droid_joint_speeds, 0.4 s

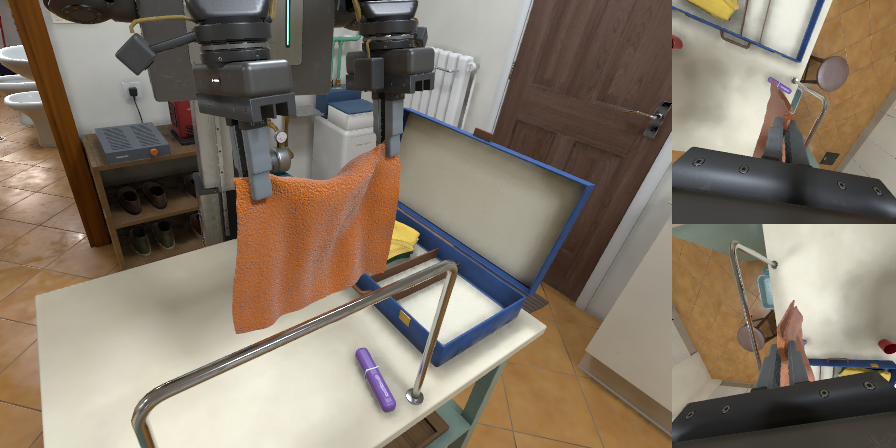R joints 123 13 -117 101 -61 17 71, 556 -101 429, 19 6 -98, -94 -28 -20, 11. L joints 127 10 -116 112 -64 17 115, 497 99 430, 19 6 -98, 94 28 19, 6. Torso joints 896. Base. Camera 921 -190 624, -75 39 -54, 42 91 7

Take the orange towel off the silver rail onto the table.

[-0.25, -0.09, -0.06, -0.06, 0.11, -0.20, -0.11, 0.93, -0.25, 0.01, -0.07, 0.11, 0.02, -0.27, 0.24, 0.96, 0.000, 0.000, 0.000, 0.000]
